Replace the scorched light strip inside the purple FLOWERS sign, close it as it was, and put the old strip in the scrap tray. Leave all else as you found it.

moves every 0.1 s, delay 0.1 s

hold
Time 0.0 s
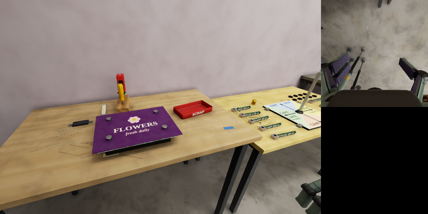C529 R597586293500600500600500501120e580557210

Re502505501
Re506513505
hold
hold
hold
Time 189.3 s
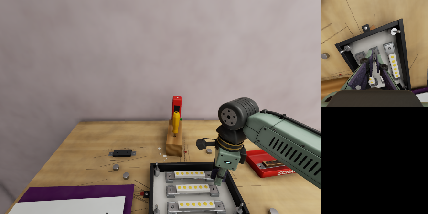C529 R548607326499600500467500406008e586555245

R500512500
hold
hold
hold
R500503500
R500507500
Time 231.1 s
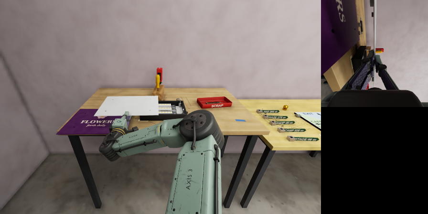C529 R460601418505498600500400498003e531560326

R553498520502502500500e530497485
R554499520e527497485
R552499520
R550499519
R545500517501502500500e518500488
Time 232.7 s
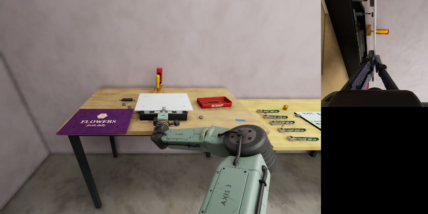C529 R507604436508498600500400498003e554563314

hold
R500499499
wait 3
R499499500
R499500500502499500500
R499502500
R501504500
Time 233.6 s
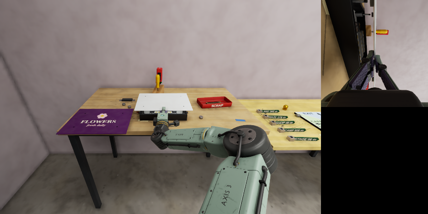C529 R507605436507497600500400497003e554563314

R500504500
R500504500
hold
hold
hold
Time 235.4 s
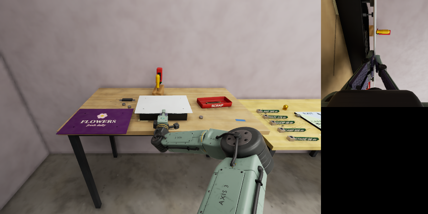C529 R507609436507497600500400497003e554565315

R500513500500500500500
R500510500498500501500
R500507501
hold
R500502501
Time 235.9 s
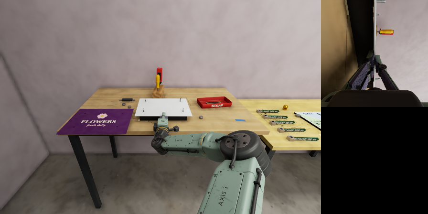C529 R507614436507499600500400499003e554568316

hold
R500501501499500500512
hold
hold
hold
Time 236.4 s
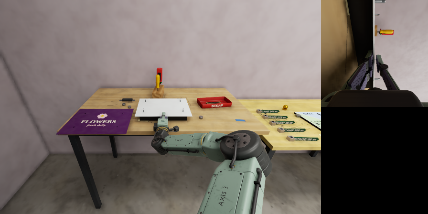C529 R507614436507499600500400499012e554568316

hold
hold
R500501500
R500501491
R499501480
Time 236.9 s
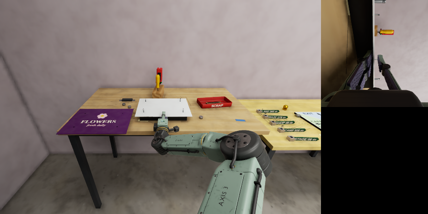C529 R507614435507500600500400500017e554568316

R495500470e508491492
R488500465
R476500466
R466500468e492498506
R458501467e486500511
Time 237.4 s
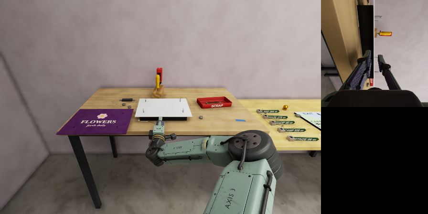C529 R500614419507500600500400500018e557566313

R457501467e483502513
R459501468
R457500467
R456500467e475508517
R456502471e469509519
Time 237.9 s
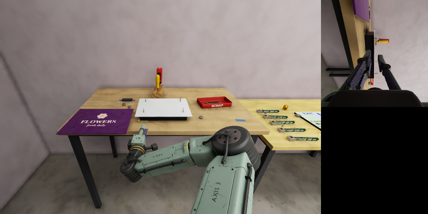C529 R478614402507500600500400500018e549567319

R452503476e463513521
R449504484e459516521
R449506493e456517519
R448508498e454518517
R447508501e452517514
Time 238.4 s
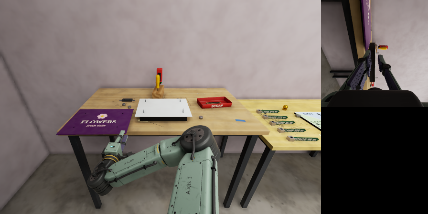C529 R452617393507500600500400500018e530574329

R447508501e452516511
R448508501e454516507
R449508502e454514504
R451508502499499500500
R454506501
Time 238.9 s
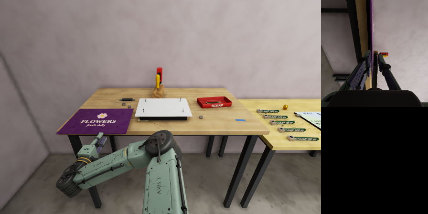C529 R424620394508500600500400500018e504582335

R465505500
R478504501
R490502501
R497500500
hold
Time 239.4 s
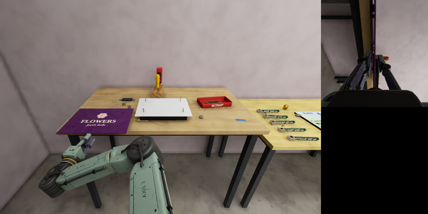C529 R411622394507500600500400500018e490587334

hold
R500500508e500496500
R500500516
R500500519
R500501518
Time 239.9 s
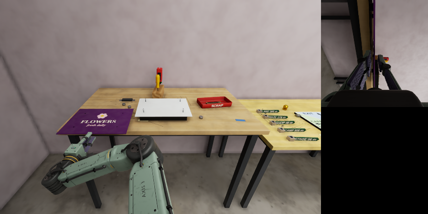C529 R411623399507500600500400500018e489587334

R500500518
R499500518
R499500516
R500500512
R501500507e499497500
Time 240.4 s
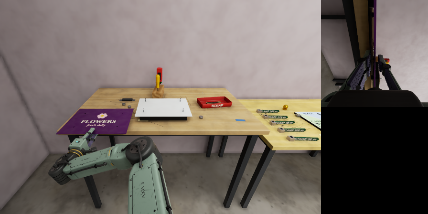C529 R410623408507500600500400500018e489588334

hold
R500499501
R500500500500500500482
hold
R500500500
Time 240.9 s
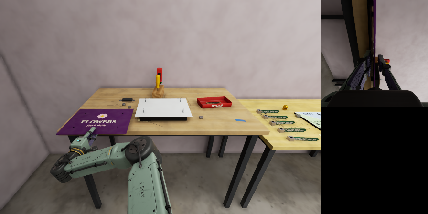C529 R410623409507500600500400500015e488588334

hold
hold
hold
hold
hold
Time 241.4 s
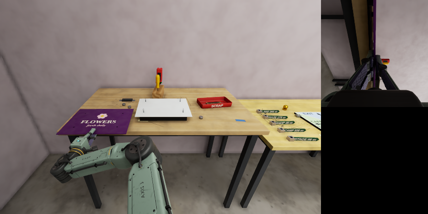C529 R410623409507500600500400500004e488588334

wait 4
R500501500
hold
hold
R500496500502500500500
R500490500503500500500
R500483500503500500500
R500476501
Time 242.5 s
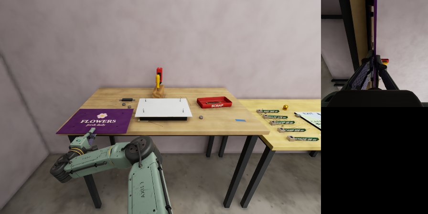C529 R411621409507499600500400499004e489587334

R500470500
R500466500504500500500e504480500
R500466500
R500471500
R500478500
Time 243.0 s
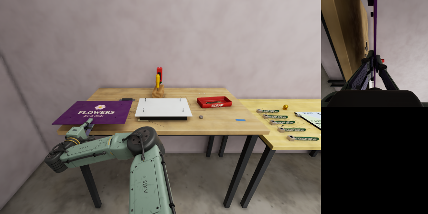C529 R410605409507498600500400498004e491578334

R501485500
R500492500
hold
hold
hold
hold
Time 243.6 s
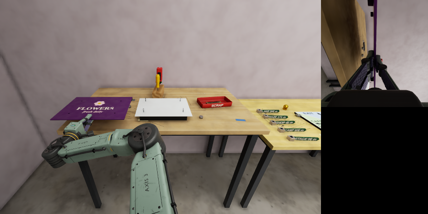C529 R410600409507498600500400498004e492575334

R500499499503500500500
R505499501
R514499503
R526498507e523493501
R536498511e531490500
R544498513
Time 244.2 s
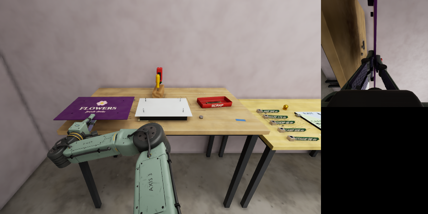C529 R416601410506497600500400497004e497575334

R551499514
R555497515e544494495
R557498516e545492492
R555499515e541492490
R556499516502502500500e541494488
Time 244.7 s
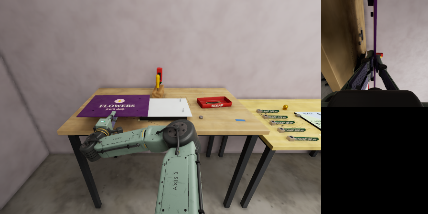C529 R442601418506497600500400497004e519571332

R555498516e537494487
R556498515
R556499515
R556498516e533496483
R555498516502502500500e530493482
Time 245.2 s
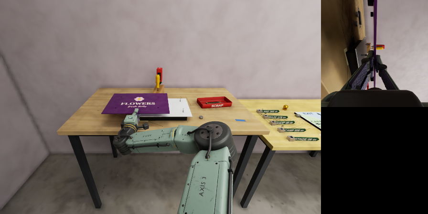C529 R472601426507497600500400497004e540568324

R554497515
R551499513
R545499512
R536499509e514498489
R525500506e509500493
